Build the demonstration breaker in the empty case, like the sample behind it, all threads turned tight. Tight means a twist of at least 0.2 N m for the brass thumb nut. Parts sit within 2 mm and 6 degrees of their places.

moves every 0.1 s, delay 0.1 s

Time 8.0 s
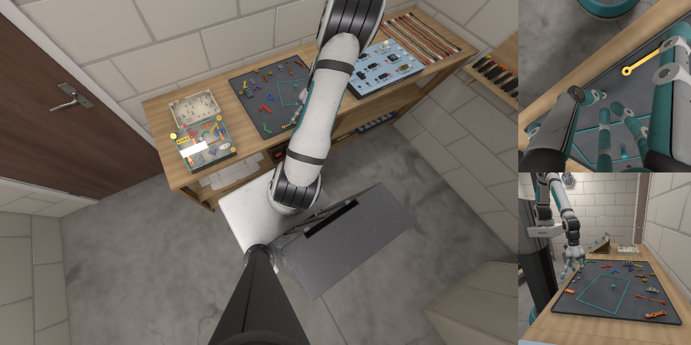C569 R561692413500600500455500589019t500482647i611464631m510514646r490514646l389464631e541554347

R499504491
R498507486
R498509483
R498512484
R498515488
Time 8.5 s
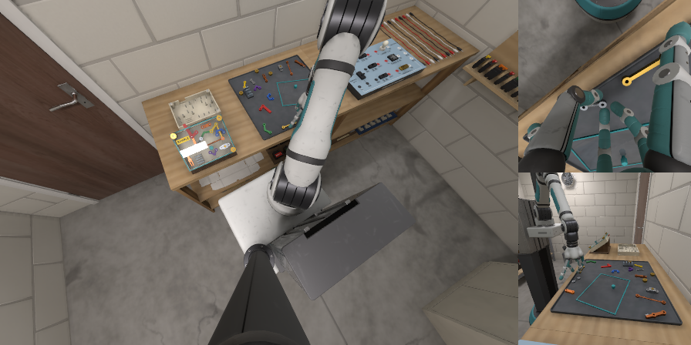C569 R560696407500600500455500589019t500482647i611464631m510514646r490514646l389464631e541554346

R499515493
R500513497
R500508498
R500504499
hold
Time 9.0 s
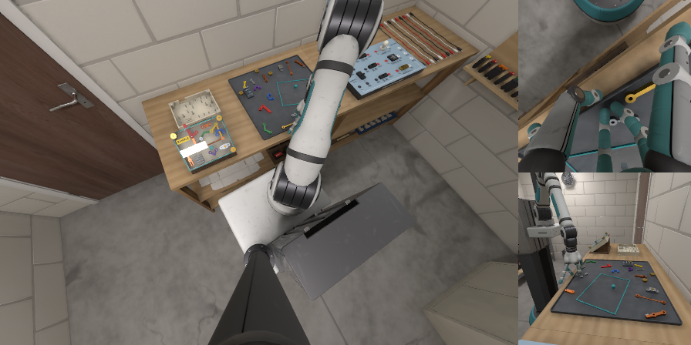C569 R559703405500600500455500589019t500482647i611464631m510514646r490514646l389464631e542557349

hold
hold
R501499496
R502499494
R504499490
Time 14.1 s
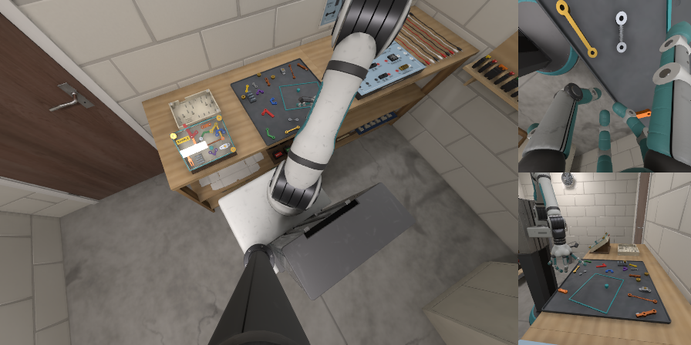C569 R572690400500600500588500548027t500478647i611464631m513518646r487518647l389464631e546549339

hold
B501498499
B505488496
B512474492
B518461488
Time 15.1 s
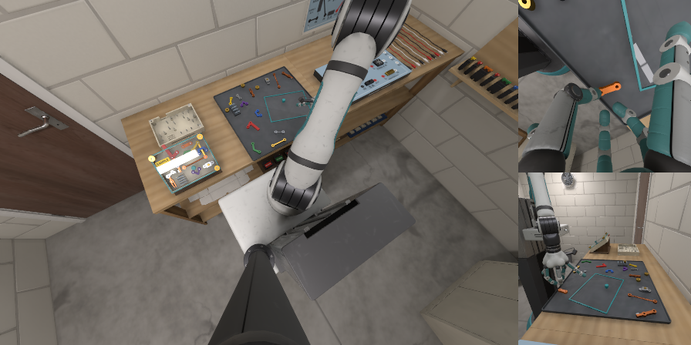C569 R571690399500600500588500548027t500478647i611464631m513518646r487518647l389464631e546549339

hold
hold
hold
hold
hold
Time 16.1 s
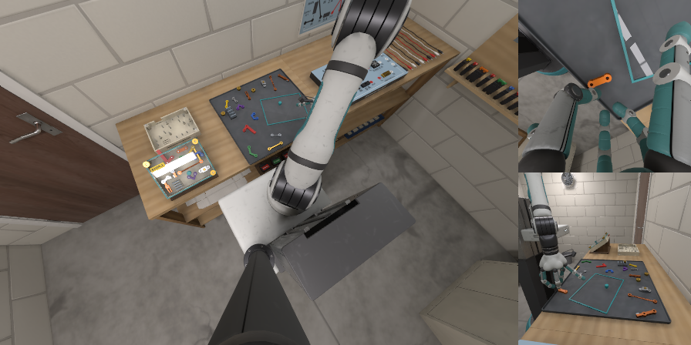C569 R572690400500600500588500548027t500478647i611464631m513518646r487518647l389464631e546549340

R501506498
R500505498
R500503498
R500501499
hold
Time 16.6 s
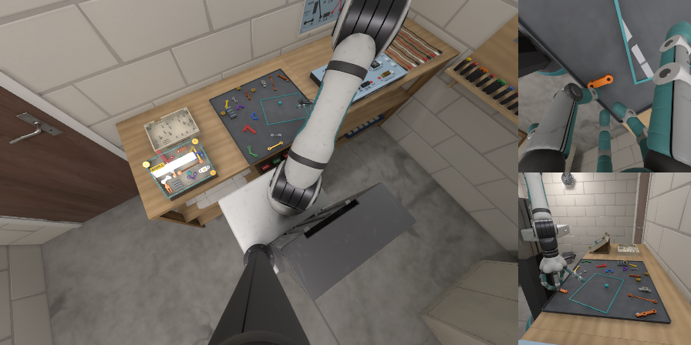C569 R572693399500600500588500548027t500478647i611464631m513518646r487518647l389464631e547550341

hold
hold
R496500499500503500500
R493502500500506500500
R490505501500509500500
R489509501500512500500
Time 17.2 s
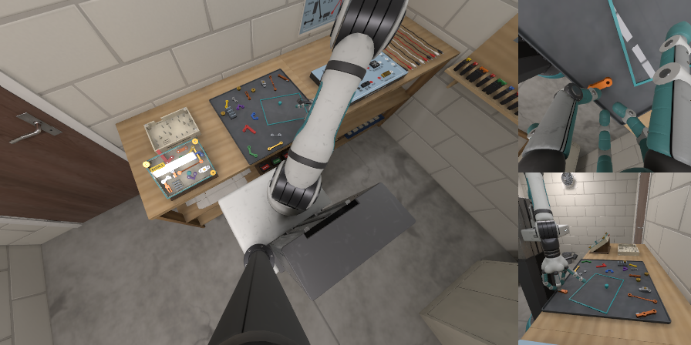C569 R569694400500600500591500540027t500478647i611464631m513518646r487518647l389464631e546551342

R492514500500512500500
R495517500500510500500
R497517500
R499514499
R500508499501500500500
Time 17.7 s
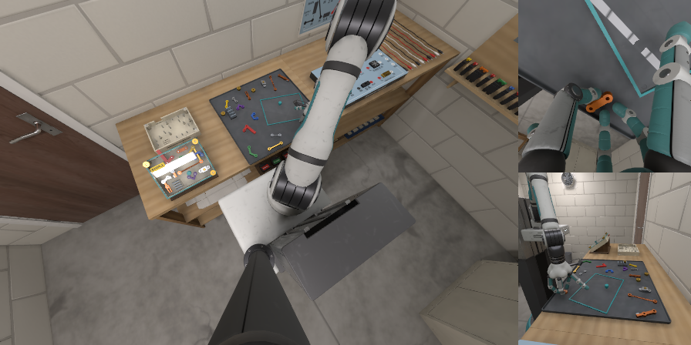C569 R567703400500600499596500527027t500478647i611464631m513518646r487518647l389464631e546556347

R500502499
R500501499
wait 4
Rr499500500
hold
Rt500503500i501499498m499498500r501497500l499499498
Rt500505500m497496500r502496500
hold
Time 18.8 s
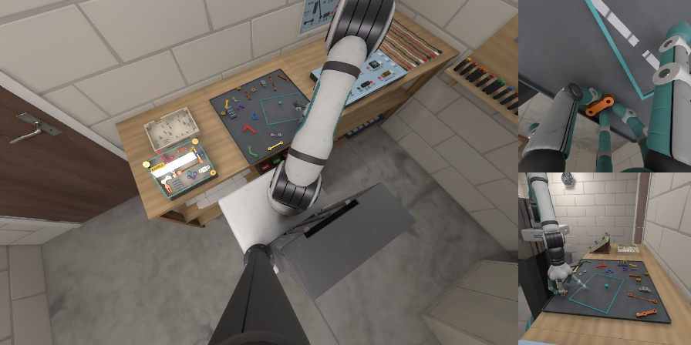C569 R567703401500600500596500527024t500479647i610464632m512516647r488517647l390464632e546556347

Rt500506500m497496500r503496500
Rt500506499m497496500r503496500
Rt500507499m497496500r503496500
Rt500507499m497496500r503496500
Rt500502499m500499500r504495500
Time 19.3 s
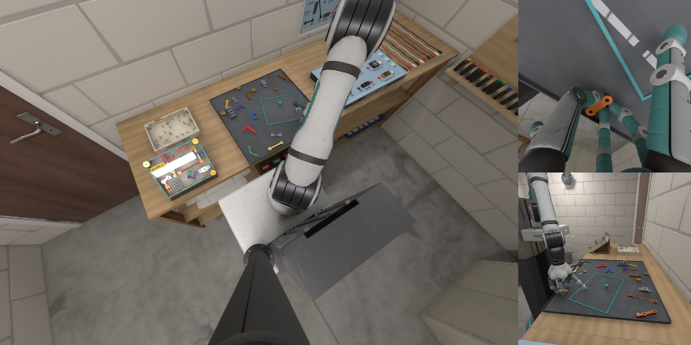C569 R567703401499600500596501527014t500483648i609465633m508512647r491512647l391464633e547556347

Rt500507496i504499497m497495497r503496497l496499497
Rt500513491i501500499m494491493r506492493l499500499
Rt500519489i497501502m491487491r508490491l503501502
Ri494502505m493488492l506502505
R501501499i494502505r506489493l506502505
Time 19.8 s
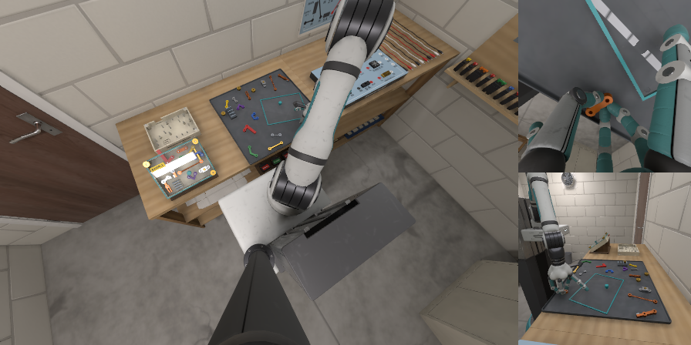C569 R567703400500600500596500527010t500485646i607465634m506510646r493510646l393465634e547556347

Rt500516491i494502505l506502505
Ri494502504l506502504
Ri494502504r505489493l506502504
hold
R501498499i494502503m495488493l506502503
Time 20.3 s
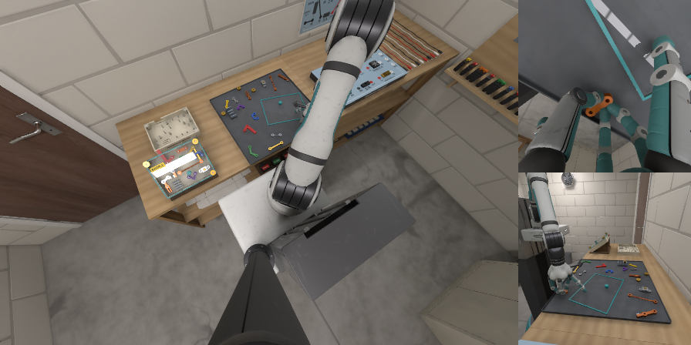C569 R567703401500600500596500527010t500485646i599468640m506510646r493510646l401468640e547556347

R501492499
R498483499500499500500t500517490i495502503l505502503
R493474499500497500500i495502502l505502503
R482472499501491500500
R467478500502482500500
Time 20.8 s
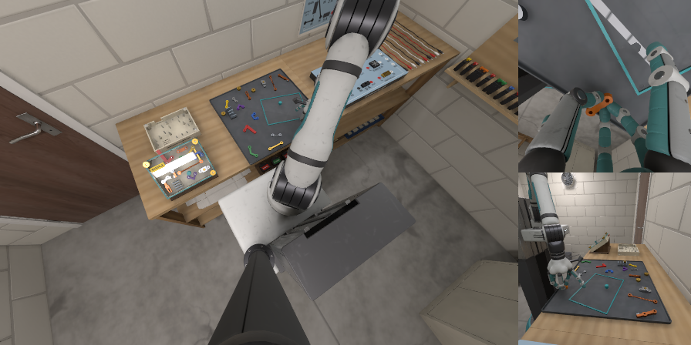C569 R563694400500600501594500533010t500485647i590471644m506510646r493510646l409471645e543550342

R453486501502472501500
R443493502503464501500i499500501m496488493r504488493
R438497503504460500500
R438499502505457500500
R441499501505456500500
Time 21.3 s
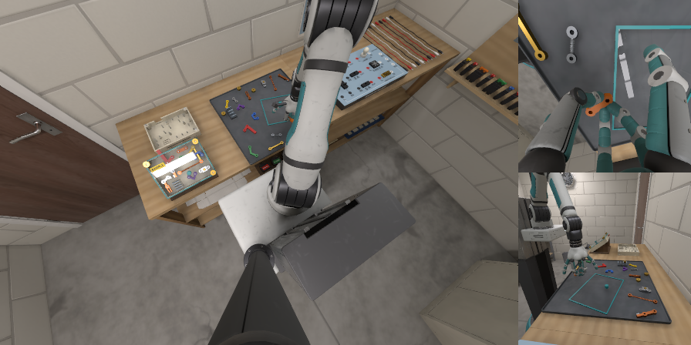C569 R533690402498600506552496585010t500485647i589471645m506510646r493510646l410471645e529545339

R445499501505456500500
R447498502506456499500
R448498502506456498500
R449499501506456497500m497487493r504488493
R451499501507456497500
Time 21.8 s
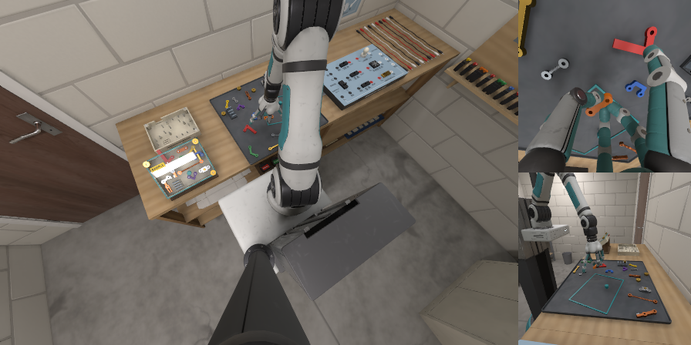C569 R503690404494599513471486595010t500485647i589471645m506510646r493510646l410471645e516544338

R452498502507457497500
R453498502507457496500
R453499502508456495500
R453499501508457494500
R453499501509457494500
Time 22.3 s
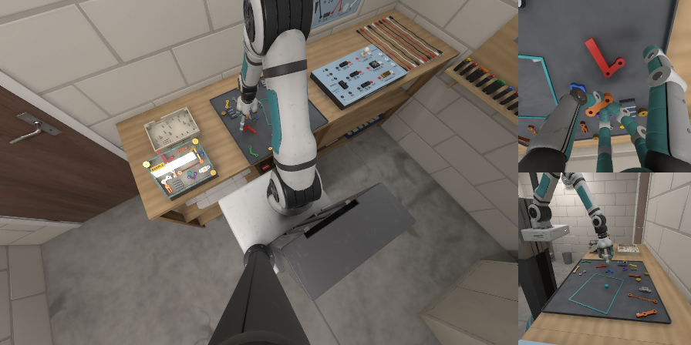C569 R477689405490598519410483540010t500485647i589471645m507510646r493510646l410471645e504546337

R453499501509457494500m498487493r503487493
R453499502509457493500
R453499502509458492500
R452498502510458491500
R452498501510458491500
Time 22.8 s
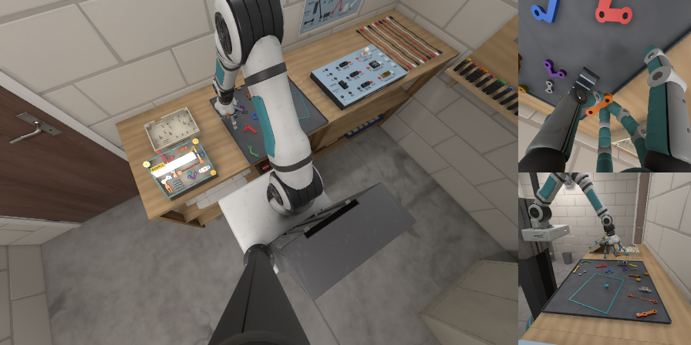C569 R450689407486595526409498459010t500485647i589471645m507510646r493510646l410471645e492549336

R451499501511458491500
R450499502511458490500
R447498502511459489500
R445498502511459489500r502487493
R444499502512459488500
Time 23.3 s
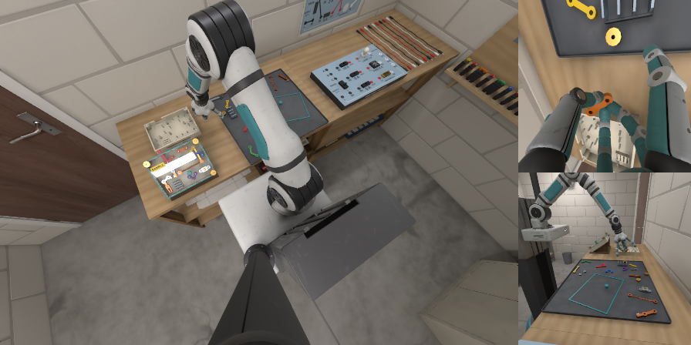C569 R421689408482593532468525409010t500485647i589471645m507510646r493510646l410471645e479557335

R441499503512460488500
R442499502511464489500
R447499502510469490500
R455501502509475492500
R465505501507481494500
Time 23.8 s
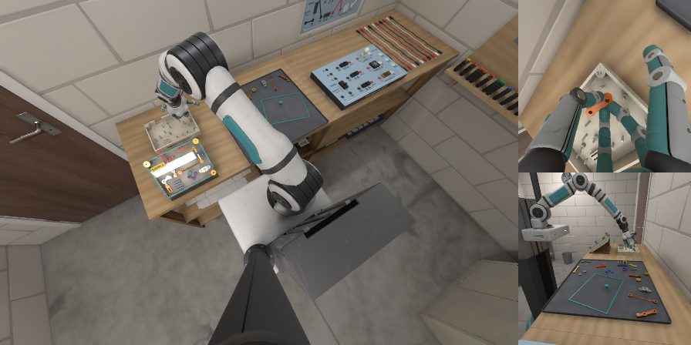C569 R390689410479590538534543416010t500485647i589471645m507510646r493510646l410471645e466570334

R477507501504488496500
R489508501502494499500m499487493r501487493
R498507500
R502504500
R502501500
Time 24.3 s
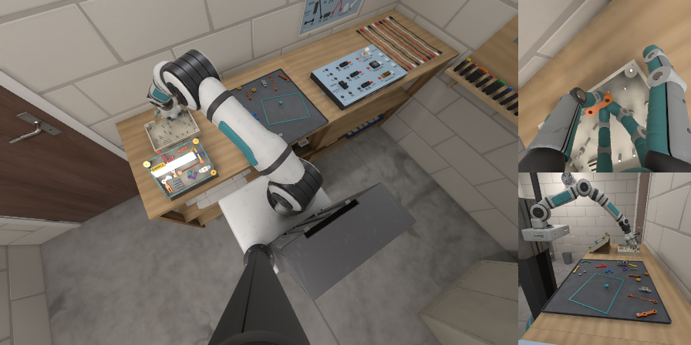C569 R384694410478590539545545423009t500485647i589471645m507509645r493509645l410471645e462576335

hold
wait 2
Rt500518489m500487494r501488494
hold
R502499500
hold
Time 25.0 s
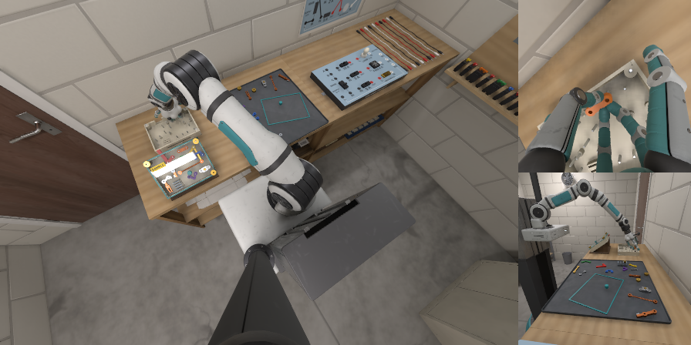C569 R384694410478589539545545422010t500485647i589471645m507509645r493509645l410471645e462576335

R502498500
hold
hold
hold
R501501500
R500502501501502501500
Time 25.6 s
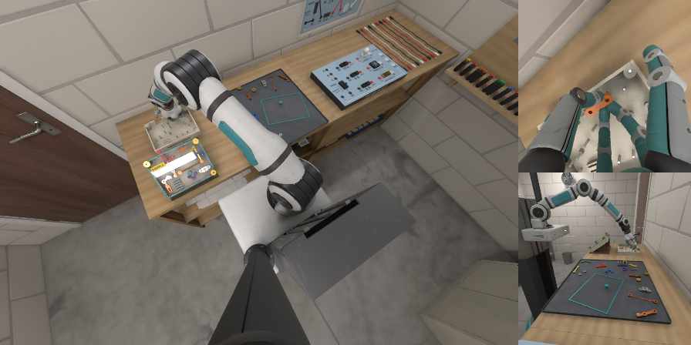C569 R384694410478589539545545422010t500485647i589471645m507509645r493509645l410471645e462576335

R500503502501503502500t500519488m501487494r500488494
R500503502500503502500
R500503501500503501500
R500503501501503501500
R501503500
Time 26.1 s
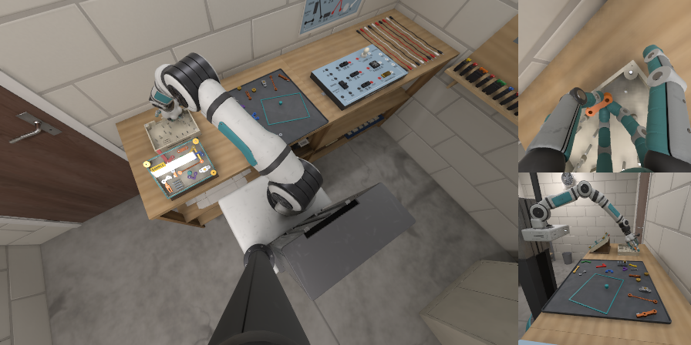C569 R383696411478588541539547421010t500485647i589471645m507509646r493509645l410471645e461578335

R501503500
R501503500
R502503500
R502504499
R501504499
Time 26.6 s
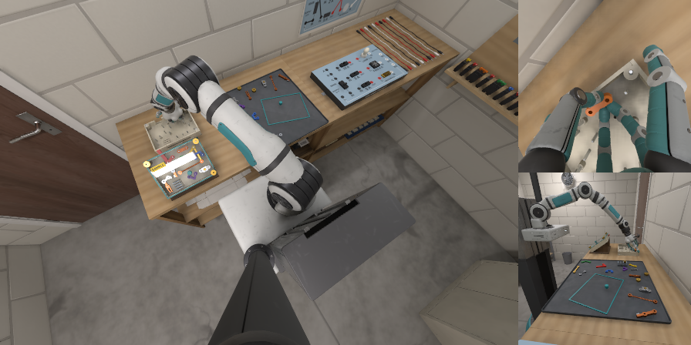C569 R383699411478588541538547420010t500485647i589471645m507509646r493509645l410471645e460580336

R501502499m501488495r499488495
hold
hold
Rt500516491m498492496r502492496
Rt500506497m500496498r500496498
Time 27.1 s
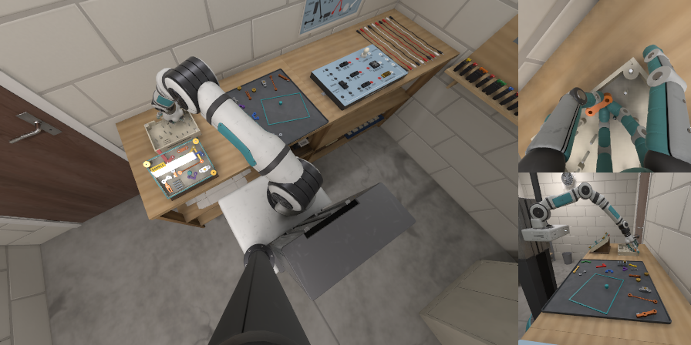C569 R383700411478588541538547421010t500485647i589471645m507510646r492510646l410471645e460580336

Rt500499500m501500500r499500500
Rm501500500r499500500
Rt500499500m501500500r499500500
Rm501500500r499501500
Rt500497499m502502499r498502499
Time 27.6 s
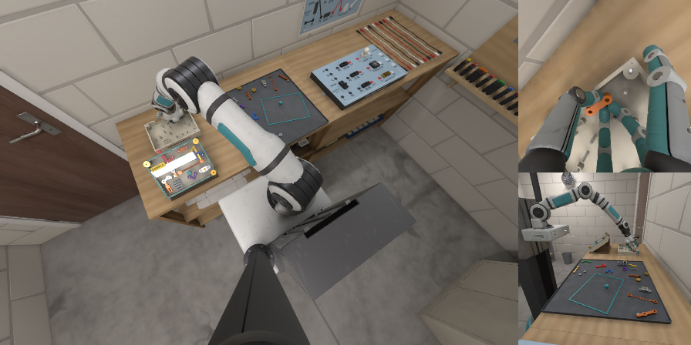C569 R383700411478588541538547421013t500483647i589471645m508511646r492511646l410471645e460580336

Rm503503499r498502499
Rt500496500
Rm503503501
Rt500496502m503504502
R502497499t500496502
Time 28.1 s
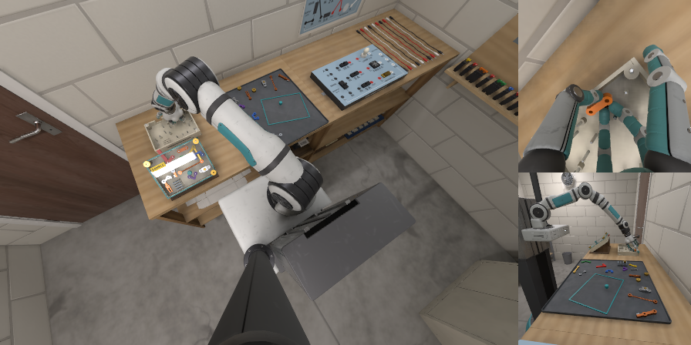C569 R383699411478588541539547421017t500482646i589471645m509511645r490513645l410471645e460580336

R502494498t500495502
R503489497m502504502
R504484496m500501500
R505479498499502501500t500502500i510497495r499501501l491497495
R507478501498503501500t500503499i513496492m499500500l484495490
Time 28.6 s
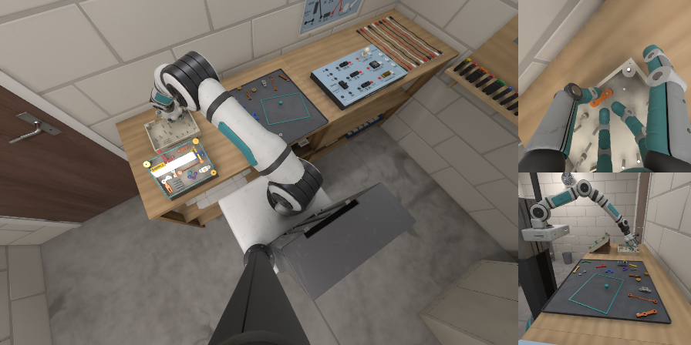C569 R384693410478588541537547420022t500478647i590471645m511515646r490513645l409471645e462575334

R516480507497506502500t500503499i513496492l484495489
R528485513495510503500i513496491r500501501l486495489
R541492519492516504500t500501500i511496492l491497492
R550497524489522505500i509497492l494498495
R556500526487526506500i505498495
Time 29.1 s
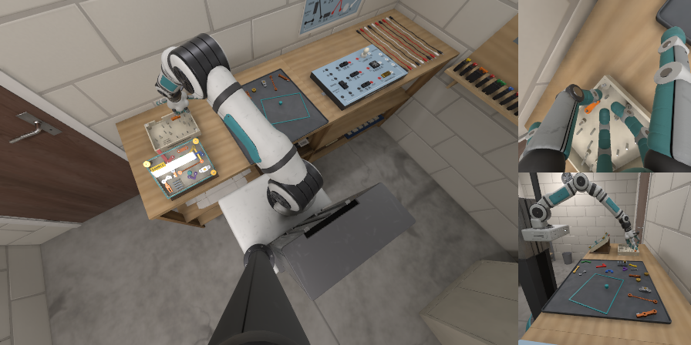C569 R401687418481592535513538408021t500481647i609464632m511515646r489515647l389464631e471568339

R557499527486529506500i503499497l498499498
R558500527486532504500
R558500528486534503500
R557500528487534502500
R558500528488534501500
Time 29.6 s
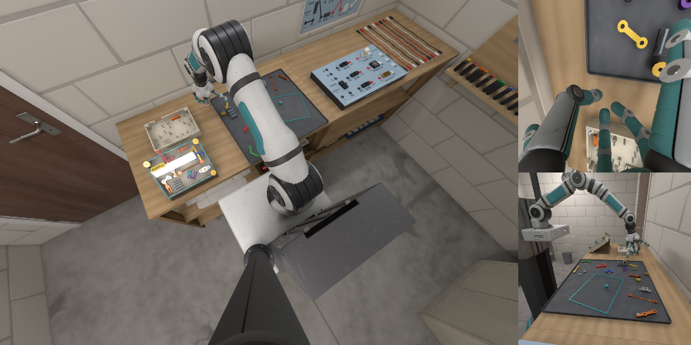C569 R432688433490598519454512412021t500481647i613463629m511515646r489515647l388463629e483569349

R558499528489533500500
R558500527490532499500
R555500526491529499500
R550501524493525498500
R543503520495519498500
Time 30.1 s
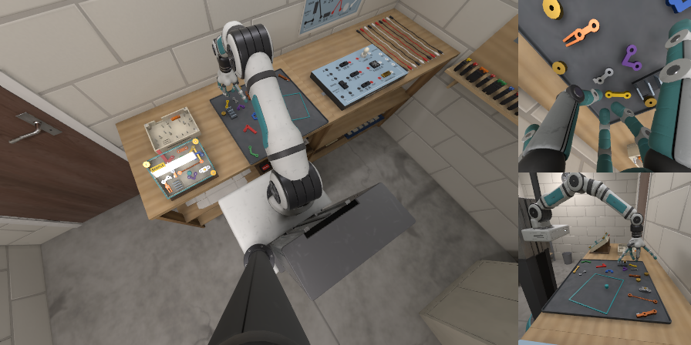C569 R462689447498600504413500451021t500481647i613463629m511515646r489515647l387463629e495578360

R535504516496513498500
R524506511498508498500
R514508506499504499500
R507507502
R502503500
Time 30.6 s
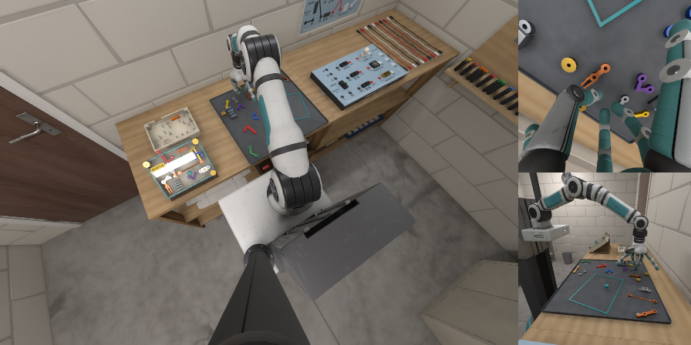C569 R474692453500600499407500464021t500481647i613463629m511515646r489515647l387463629e500585365

R500500498501500500500
hold
hold
R500499500
hold
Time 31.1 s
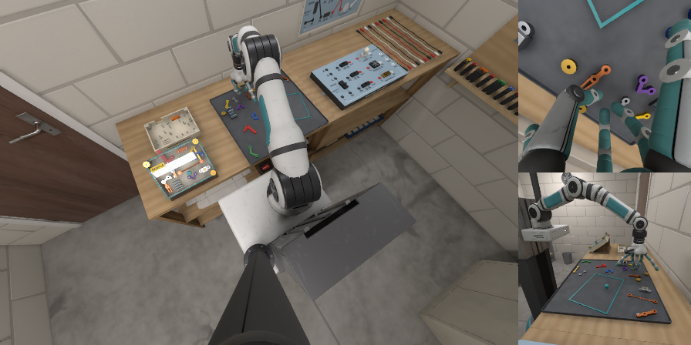C569 R474693453500600500407500464021t500481647i613463629m511515646r489515647l387463629e500584365

R501499499
R505500498
R510501499500499500500
R516502499500497500500
R519505498500497500500
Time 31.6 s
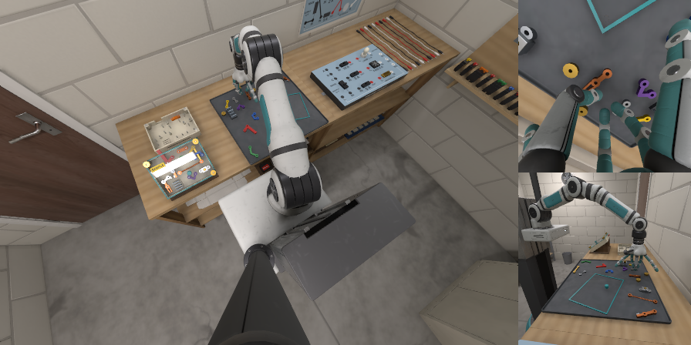C569 R478694452500600500407500462021t500481647i613463629m511515646r489515647l387463629e502584365

R516511498500497500500
R511517499
R506519499500499500500
R503518499
R501511499
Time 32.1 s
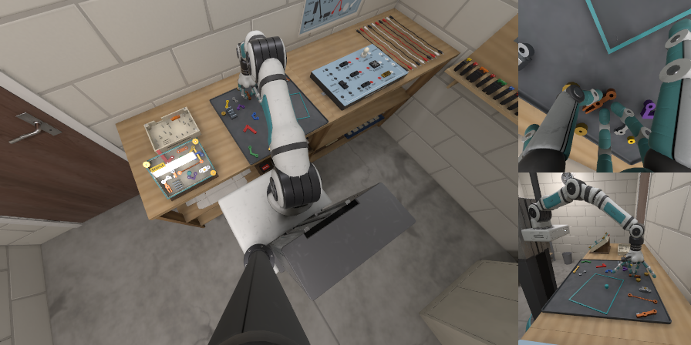C569 R483703452500600500409500459021t500481647i613463629m511515646r489515647l387463629e504588367

R501505499
hold
Rm501500500r499500500
hold
Rr499501500
Rt500501500m500499500r500499500
Rt500504500m498496500r502496500
hold
